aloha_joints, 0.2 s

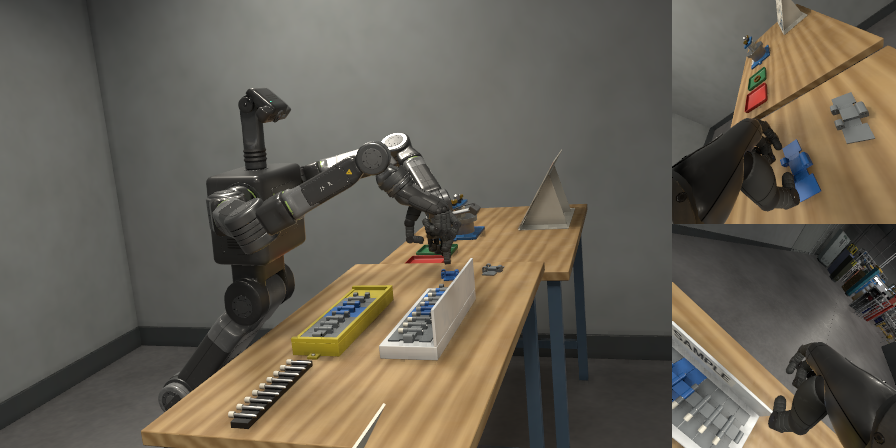R joints 93 55 -64 71 78 -78 4, 601 -402 231, 0 0 -100, 99 17 0, 21, tips 17 22 106, 17 73 107, 6 44 74, -10 40 66, -22 39 60. L joints 106 18 -122 84 96 -100 161, 491 186 40, 0 0 -100, 20 -98 0, 22, tips 17 -21 106, 17 -72 108, 6 -44 74, -10 -40 66, -21 -39 60. Torso joints 293. Base. Camera 991 -1916 580, -36 91 -18, 93 35 -11
[1.857, 0.310, -2.132, 1.460, 1.671, -1.739, 2.814, 0.23, 0.017, -0.021, 0.106, 0.017, -0.072, 0.108, 0.006, -0.044, 0.074, -0.010, -0.040, 0.066, -0.021, -0.039, 0.060, 1.622, 0.954, -1.121, 1.232, 1.368, -1.357, 0.068, 0.22, 0.017, 0.022, 0.106, 0.017, 0.073, 0.107, 0.006, 0.044, 0.074, -0.010, 0.040, 0.066, -0.022, 0.039, 0.060, 0.293, 0.000, 0.000, 0.000]

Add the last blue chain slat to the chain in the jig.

[1.855, 0.310, -2.132, 1.458, 1.672, -1.740, 2.813, 0.23, 0.017, -0.021, 0.106, 0.016, -0.072, 0.108, 0.006, -0.044, 0.073, -0.010, -0.040, 0.066, -0.021, -0.039, 0.059, 1.623, 0.953, -1.122, 1.232, 1.367, -1.358, 0.069, 0.23, 0.017, 0.021, 0.106, 0.017, 0.073, 0.107, 0.006, 0.044, 0.074, -0.010, 0.040, 0.067, -0.021, 0.040, 0.059, 0.293, 0.000, 0.000, 0.000]
